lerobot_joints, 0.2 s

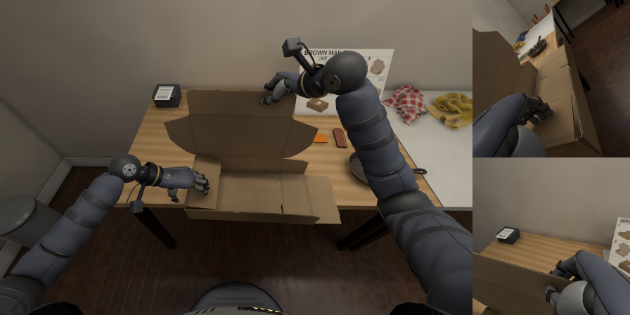R joints 47 25 -27 111 44 -86 59, 576 -73 1122, 3 57 -82, 100 -4 1, 0, tips 18 52 117, 21 63 125, 4 62 124, -12 62 121, -27 63 110. L joints 12 37 -23 109 72 -71 -49, 431 147 872, 4 -13 -99, -23 96 -13, 82, tips 16 2 124, 21 -94 126, 5 -95 125, -12 -95 122, -27 -96 106. Torso joints 759. Base. Head 0 52. Camera 124 0 1464, 62 0 -79, 0 -100 0
{"right_j1.pos": 46.6, "right_j2.pos": 24.6, "right_j3.pos": -27.5, "right_j4.pos": 110.5, "right_j5.pos": 44.4, "right_j6.pos": -85.8, "right_j7.pos": 58.8, "right_grip.pos": 0, "right_thumb_x.pos": 17.8, "right_thumb_y.pos": 51.8, "right_thumb_z.pos": 117.3, "right_index_x.pos": 21.1, "right_index_y.pos": 63.2, "right_index_z.pos": 124.7, "right_middle_x.pos": 4.1, "right_middle_y.pos": 62.4, "right_middle_z.pos": 124.1, "right_ring_x.pos": -11.7, "right_ring_y.pos": 62.0, "right_ring_z.pos": 121.5, "right_little_x.pos": -27.2, "right_little_y.pos": 62.7, "right_little_z.pos": 109.8, "left_j1.pos": 11.9, "left_j2.pos": 37.4, "left_j3.pos": -23.2, "left_j4.pos": 108.6, "left_j5.pos": 72.3, "left_j6.pos": -70.6, "left_j7.pos": -48.6, "left_grip.pos": 85, "left_thumb_x.pos": 15.5, "left_thumb_y.pos": 1.7, "left_thumb_z.pos": 124.4, "left_index_x.pos": 20.8, "left_index_y.pos": -94.4, "left_index_z.pos": 125.6, "left_middle_x.pos": 4.6, "left_middle_y.pos": -95.5, "left_middle_z.pos": 124.8, "left_ring_x.pos": -12.4, "left_ring_y.pos": -95.3, "left_ring_z.pos": 121.6, "left_little_x.pos": -27.4, "left_little_y.pos": -96.4, "left_little_z.pos": 106.2, "t1.pos": 759.4, "forward.pos": 0.0, "left.pos": 0.0, "turn_left.pos": 0.0, "pan.pos": 0.0, "tilt.pos": 51.9}

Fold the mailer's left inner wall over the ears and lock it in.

{"right_j1.pos": 46.6, "right_j2.pos": 24.3, "right_j3.pos": -27.7, "right_j4.pos": 110.1, "right_j5.pos": 44.5, "right_j6.pos": -86.2, "right_j7.pos": 59.1, "right_grip.pos": 0, "right_thumb_x.pos": 19.8, "right_thumb_y.pos": 75.0, "right_thumb_z.pos": 102.0, "right_index_x.pos": 19.9, "right_index_y.pos": 47.0, "right_index_z.pos": 119.1, "right_middle_x.pos": 4.9, "right_middle_y.pos": 47.7, "right_middle_z.pos": 116.6, "right_ring_x.pos": -11.6, "right_ring_y.pos": 55.1, "right_ring_z.pos": 118.8, "right_little_x.pos": -27.0, "right_little_y.pos": 62.2, "right_little_z.pos": 109.7, "left_j1.pos": 23.8, "left_j2.pos": 32.9, "left_j3.pos": -28.6, "left_j4.pos": 94.8, "left_j5.pos": 78.1, "left_j6.pos": -78.0, "left_j7.pos": -61.5, "left_grip.pos": 77, "left_thumb_x.pos": 14.5, "left_thumb_y.pos": -3.3, "left_thumb_z.pos": 124.4, "left_index_x.pos": 20.8, "left_index_y.pos": -90.4, "left_index_z.pos": 125.6, "left_middle_x.pos": 3.6, "left_middle_y.pos": -89.5, "left_middle_z.pos": 125.8, "left_ring_x.pos": -12.4, "left_ring_y.pos": -90.3, "left_ring_z.pos": 121.6, "left_little_x.pos": -27.3, "left_little_y.pos": -89.4, "left_little_z.pos": 109.2, "t1.pos": 759.1, "forward.pos": 0.0, "left.pos": 0.0, "turn_left.pos": 0.0, "pan.pos": -0.1, "tilt.pos": 51.9}
